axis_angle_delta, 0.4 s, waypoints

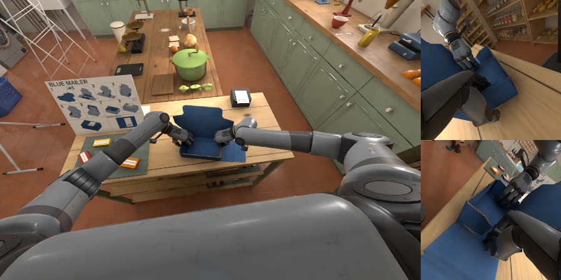R 491 -124 800, 12 -4 -99, 25 97 -1, 0, tips 16 37 123, 24 49 124, 6 51 124, -13 53 120. L 515 85 808, 0 -1 -100, 20 98 -1, 40, tips 17 -22 123, 26 -78 125, 6 -79 124, -15 -78 121. Head -8 59. Camera 116 -9 1493, 51 -7 -86, -14 -99 0

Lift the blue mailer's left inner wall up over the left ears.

right position: 0.1 -0.2 -0.4; rotation: -0.01 0.27 -0.96 0.5; thumb: 0.7 3.7 -2.0; index: -0.2 -2.4 -1.3; middle: 0.0 -1.2 -0.7; ring: 0.0 -0.2 -0.1
left position: 0.0 0.2 -0.4; rotation: -0.76 0.65 -0.01 0.9; gripper: 3.6; thumb: 0.0 -0.4 0.0; index: 0.0 0.1 0.0; middle: 0.0 0.0 0.0; ring: 0.0 0.1 0.0
